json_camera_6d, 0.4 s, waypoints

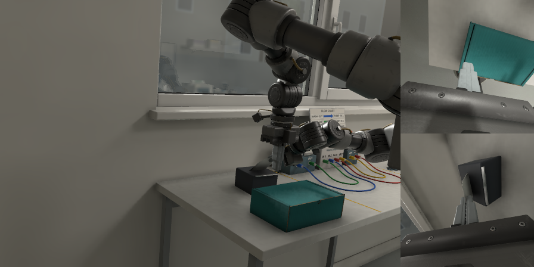R 259 90 1285, -44 39 81, 21 92 -33, 0. L 226 95 1053, -7 98 19, 82 -5 57, 0. Base. Camera 1248, 7 -98 -18
{"right": {"position": [0.259, 0.090, 1.285], "rotation": [0.874, -0.029, 0.485, 0.215, 0.918, -0.332], "gripper": 0.000}, "left": {"position": [0.226, 0.095, 1.053], "rotation": [-0.568, -0.194, 0.800, 0.820, -0.046, 0.571], "gripper": 0.000}, "base": [0.000, 0.000, 0.000]}

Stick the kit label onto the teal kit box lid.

{"right": {"position": [0.274, 0.046, 1.317], "rotation": [0.825, -0.061, 0.562, 0.262, 0.922, -0.284], "gripper": 0.000}, "left": {"position": [0.225, 0.095, 1.054], "rotation": [-0.568, -0.194, 0.800, 0.820, -0.046, 0.571], "gripper": 0.000}, "base": [0.000, 0.000, 0.000]}
